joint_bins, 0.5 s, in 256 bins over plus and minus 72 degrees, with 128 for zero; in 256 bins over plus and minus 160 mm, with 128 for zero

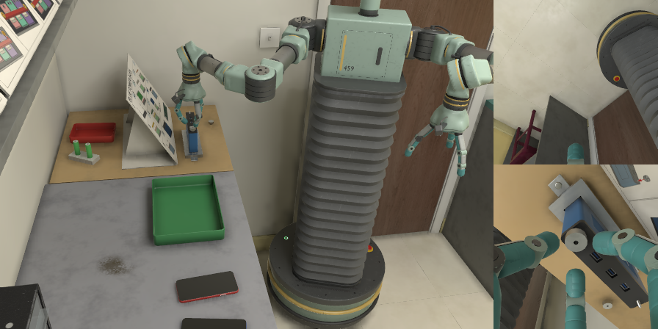R joints 82 11 90 114 58 115 158, 261 -563 139, 0 0 -100, -78 -63 0, 32, tips 0 -24 146, 21 12 146, -21 12 146. L joints 98 36 -86 91 -126 122 -76, 534 199 258, 0 0 -100, 0 -100 0, 142, tips 0 82 147, 71 -41 147, -71 -41 147. Torso joints 482. Base. Camera 1709 -179 929, -83 -11 -54, -15 99 3

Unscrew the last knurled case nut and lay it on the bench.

115 127 127 128 132 141 146 58 128 128 128 128 128 128 128 128 128 128 128 128 128 128 128 128 255 128 128 128 128 128 128 128 128 128 128 128 128 128
